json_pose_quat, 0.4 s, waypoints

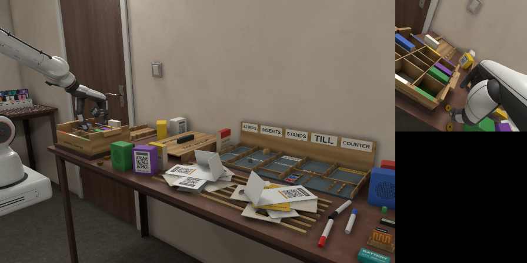R 480 74 171, 9 0 -100, 100 1 9, 42, tips 21 23 176, 21 110 178, 9 62 105, -14 57 94, -30 55 84. Base. Camera -240 -1137 470, 74 63 -25, 64 -77 -2
{"arm": {"position": [0.480, 0.074, 0.171], "rotation": [0.034, 0.702, 0.711, 0.032], "gripper": 0.042, "thumb": [0.021, 0.023, 0.176], "index": [0.021, 0.110, 0.178], "middle": [0.009, 0.062, 0.105], "ring": [-0.014, 0.057, 0.094], "little": [-0.030, 0.055, 0.084]}, "base": [0.000, 0.000, 0.000]}

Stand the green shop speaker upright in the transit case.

{"arm": {"position": [0.487, -0.087, 0.162], "rotation": [0.004, 0.698, 0.716, 0.004], "index": [0.021, 0.109, 0.178], "middle": [0.009, 0.061, 0.105]}}
